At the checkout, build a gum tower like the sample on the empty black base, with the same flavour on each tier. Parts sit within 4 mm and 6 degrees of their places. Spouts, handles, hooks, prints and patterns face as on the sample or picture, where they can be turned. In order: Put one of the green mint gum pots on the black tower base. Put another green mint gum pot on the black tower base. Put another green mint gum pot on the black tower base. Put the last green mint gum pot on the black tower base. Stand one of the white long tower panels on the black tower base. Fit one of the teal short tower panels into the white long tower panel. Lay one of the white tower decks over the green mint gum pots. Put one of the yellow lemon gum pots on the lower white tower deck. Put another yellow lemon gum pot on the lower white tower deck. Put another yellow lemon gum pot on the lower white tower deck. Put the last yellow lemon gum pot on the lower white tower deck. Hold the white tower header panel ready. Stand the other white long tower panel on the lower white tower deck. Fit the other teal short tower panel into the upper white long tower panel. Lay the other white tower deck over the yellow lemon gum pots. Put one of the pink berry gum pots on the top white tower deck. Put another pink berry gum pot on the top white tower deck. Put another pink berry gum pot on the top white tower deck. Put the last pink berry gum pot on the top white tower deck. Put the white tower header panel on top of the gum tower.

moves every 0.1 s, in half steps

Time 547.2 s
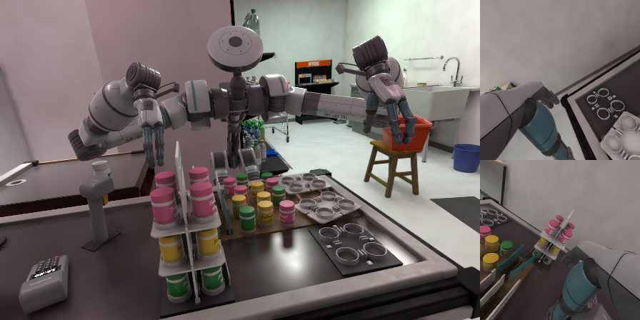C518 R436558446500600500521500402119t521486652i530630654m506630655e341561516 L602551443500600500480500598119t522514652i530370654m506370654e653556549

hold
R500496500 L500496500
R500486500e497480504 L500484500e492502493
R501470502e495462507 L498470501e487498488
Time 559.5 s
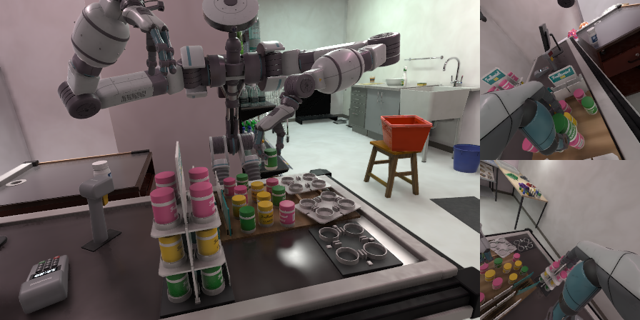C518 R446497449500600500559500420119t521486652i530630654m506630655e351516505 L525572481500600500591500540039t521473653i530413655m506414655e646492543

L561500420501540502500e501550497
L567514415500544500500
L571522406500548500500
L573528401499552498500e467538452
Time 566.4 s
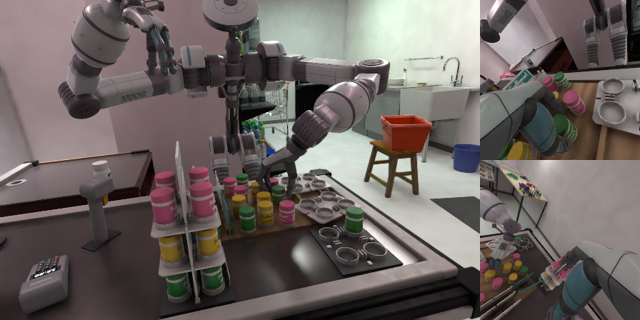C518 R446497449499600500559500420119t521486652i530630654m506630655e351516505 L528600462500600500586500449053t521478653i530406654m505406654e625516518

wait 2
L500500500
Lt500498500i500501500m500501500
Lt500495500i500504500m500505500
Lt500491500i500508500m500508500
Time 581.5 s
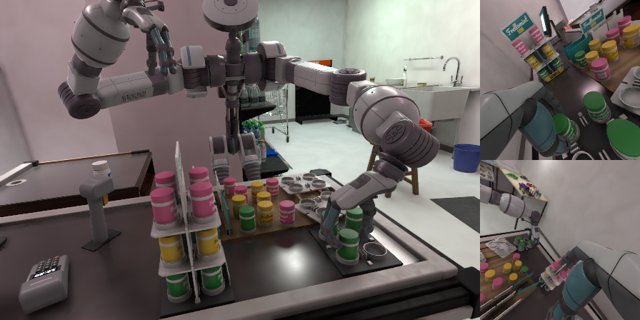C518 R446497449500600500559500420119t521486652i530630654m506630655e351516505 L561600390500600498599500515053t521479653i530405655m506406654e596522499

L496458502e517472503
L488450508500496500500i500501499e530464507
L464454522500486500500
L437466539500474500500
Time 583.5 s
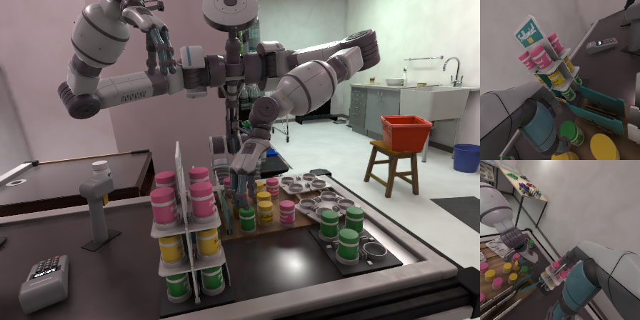C518 R446497449500600500559500420119t521486652i530630654m506630655e351516505 L500588427500600499542501591053t521479653i530406654m506406654e606493503

L497508504
L498504501
hold
hold
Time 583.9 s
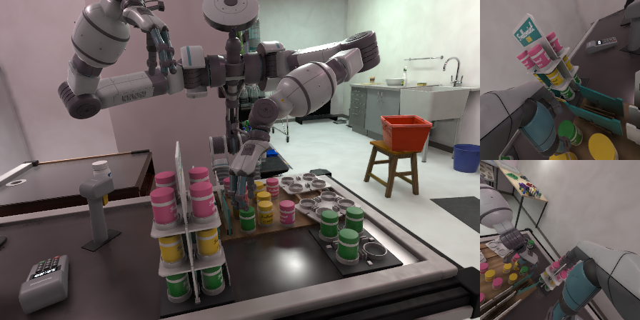C518 R446497449499600500559500420119t521486652i530630654m506630655e351516505 L500589427500600499542501591053t521479653i530406654m506406654e606494502

hold
hold
hold
L500514500
L500528500
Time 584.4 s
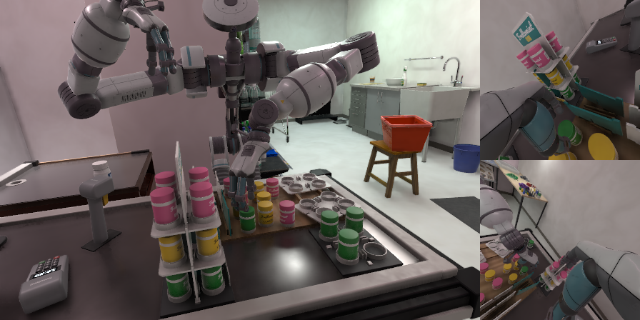C518 R446497449500600500559500420119t521486652i530630654m506630655e351516505 L500591427500600499542500591053t521479653i530406654m506406654e606494502

L501542502e496524497
L500544500e494524496
L500540500
L500528500
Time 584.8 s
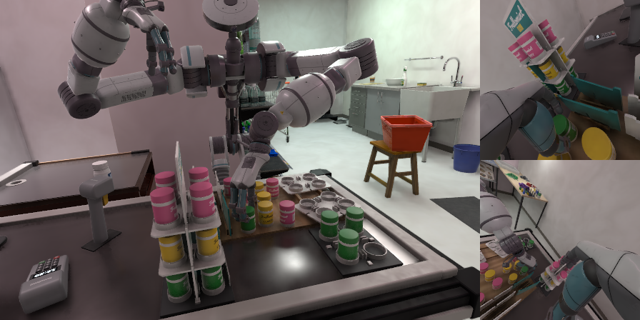C518 R446497449499600500559500420119t521486652i530630654m506630655e351516505 L500599427500600500542500591053t521479653i530406654m506406654e605500501

L500512500
hold
L500500500
hold
Lt500498500m500501500
Lt500494500i500504500m500505500
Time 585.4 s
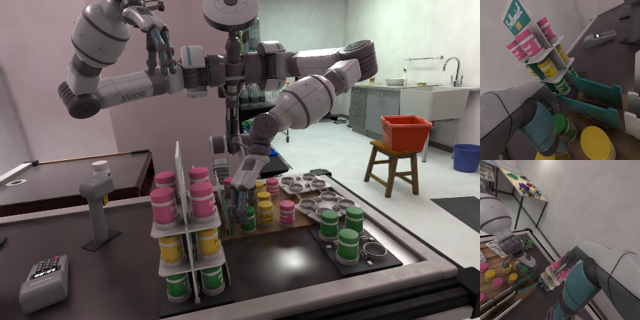C518 R446497449500600500559500420119t521486652i530630654m506630655e351516505 L500600427500600499542501591052t521478653i530406654m506406654e605501501

Lt500491500i500508500m500508500
Lt500489500i500510501m500510501
Lt500489500i500510501m500511501
Lt500498500i499500500m500499500
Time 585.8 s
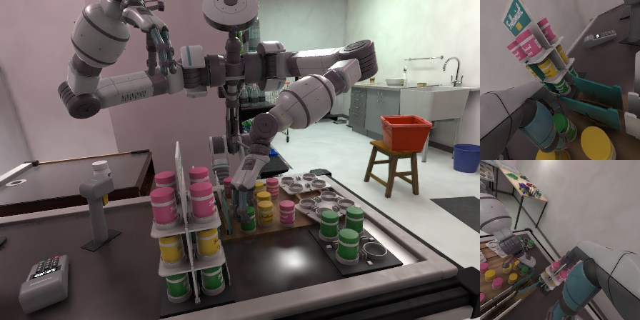C518 R446497449500600500559500420119t521486652i530630654m506630655e351516505 L500600427500600499542501591039t521473654i530413656m506414656e605501501

Lt501493498i499501498m500499498
Lt501488497i499504498m500500498
L500498500i500506498m500503498
L500486500t500489498i500509499m500506499
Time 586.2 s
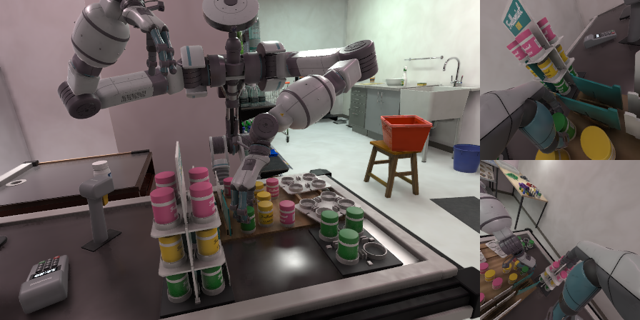C518 R446497449499600500559500420119t521486652i530630654m506630655e351516505 L500600427500600499542501591039t522470653i530411654m505412654e605501501

L502468499
L507438496500502500500e510452506
L514412493503504501500e518432513
L530394485500506500500e527422522
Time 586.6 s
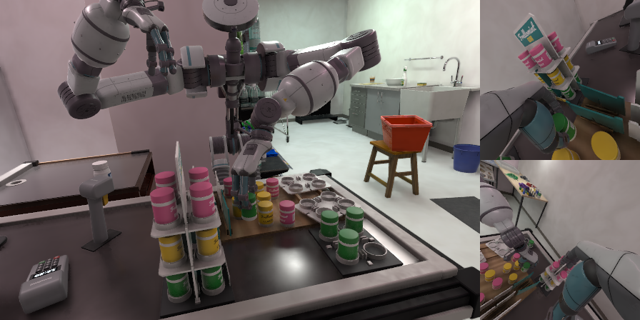C518 R446497449500600500559500420119t521486652i530630654m506630655e351516505 L502586426500600500543500590038t521471653i530412655m505413655e607493503

L550394479500508500500e532428529
L576410469502508499500e543442537
L596432459503508501500e549466540
L612458451501510502500e552486541
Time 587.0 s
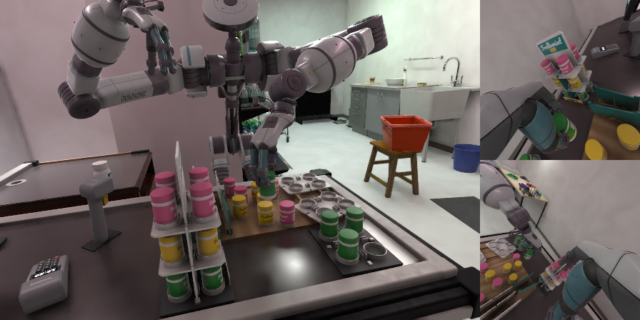C518 R446497449500600500559500420119t521486652i530630654m506630655e351516505 L518569420500600500549500587038t521471653i530412655m505413655e615481510

L622480445500510500500e550508538
L626496443500510500500e546524533
L627508445502510499500e538536526
L624514444500510500500e530542521
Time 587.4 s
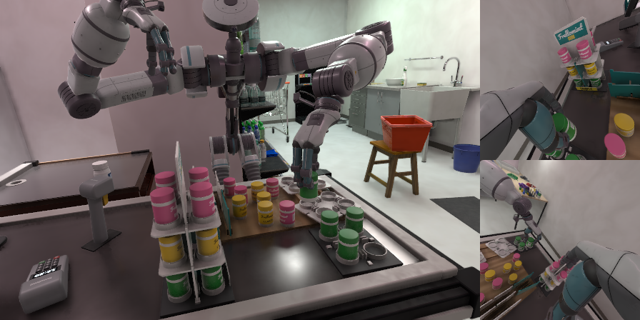C518 R446497449500600500559500420119t521486652i530630654m506630655e351516505 L544568409500600500555500583038t521471653i530412655m505413655e625485517

L623524447500508500500e527554518
L622538448499508498500e520562512
L618550450499510498500e508566503
L601564456500510500500e496562496
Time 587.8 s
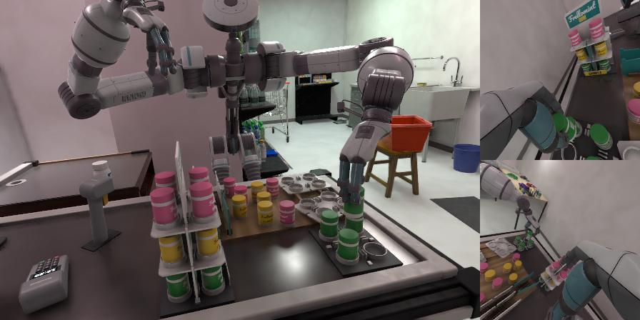C518 R446497449499600500559500420119t521486652i530630654m506630655e351516505 L569576398499600501561500579038t521471653i530412655m505413655e628497519

L582576463500508500500
L553580476499506498500
L528574488
L511550495
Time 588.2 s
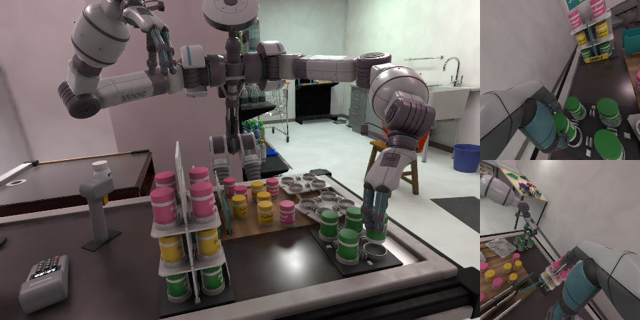C518 R446497449499600500559500420119t521486652i530630654m506630655e351515505 L579592394499600501563500577038t521471653i530412655m505413655e626510518

L504530498
L500512500
L498506501
hold
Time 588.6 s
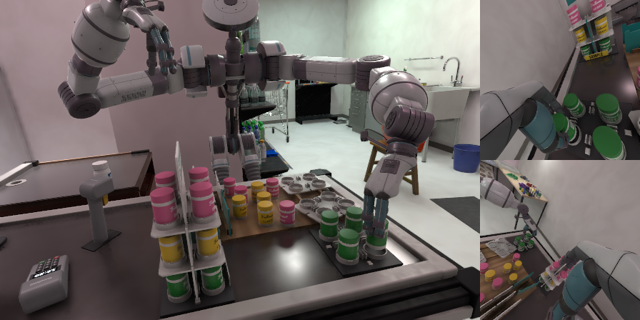C518 R446497449500600500559500420119t521486652i530630654m506630655e351515505 L579595394500600500563500577038t521471653i530412655m505413655e625512517

hold
hold
Lt499488497i500508498
hold
